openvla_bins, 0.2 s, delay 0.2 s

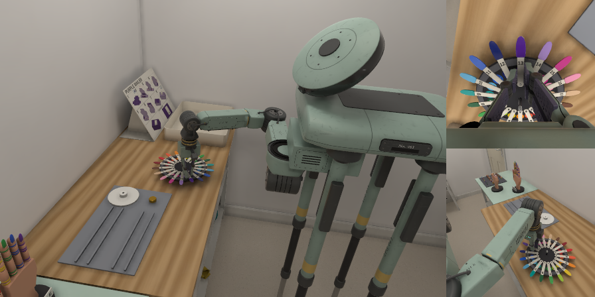R -150 101 1410, -8 84 53, -93 13 -35, 12. Base. Camera 853, 7 -86 -50

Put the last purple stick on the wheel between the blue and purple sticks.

128 129 128 128 128 128 36 128 128 128
